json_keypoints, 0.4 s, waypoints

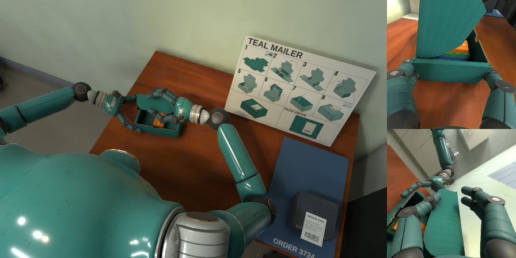R 423 57 913, -2 100 -8, 50 8 86, 37, tips 0 -28 145, 12 26 146, -12 26 147. L 434 123 783, 14 -90 -41, -99 -15 0, 111, tips 0 65 146, 12 -62 147, -12 -63 147. Base. Camera 22 -250 1644, 43 17 -89, 34 -94 -1
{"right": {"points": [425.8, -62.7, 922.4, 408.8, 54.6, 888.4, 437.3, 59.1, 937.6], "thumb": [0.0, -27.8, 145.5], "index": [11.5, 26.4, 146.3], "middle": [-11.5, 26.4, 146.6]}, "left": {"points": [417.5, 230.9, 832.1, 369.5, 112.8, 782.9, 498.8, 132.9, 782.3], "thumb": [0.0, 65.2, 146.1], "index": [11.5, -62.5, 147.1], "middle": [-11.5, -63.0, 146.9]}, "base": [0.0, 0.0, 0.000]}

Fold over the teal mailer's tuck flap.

{"right": {"points": [427.3, -63.7, 915.6, 407.8, 53.0, 880.2, 442.7, 58.4, 926.6], "thumb": [0.0, -30.3, 146.2], "index": [11.5, 26.1, 146.2], "middle": [-11.5, 26.3, 146.7]}, "left": {"points": [417.9, 231.3, 828.6, 376.1, 114.6, 779.7, 490.7, 131.5, 778.5], "thumb": [0.0, 52.3, 148.8], "index": [11.5, -49.5, 149.1], "middle": [-11.5, -50.4, 148.9]}, "base": [0.0, -0.1, 0.000]}
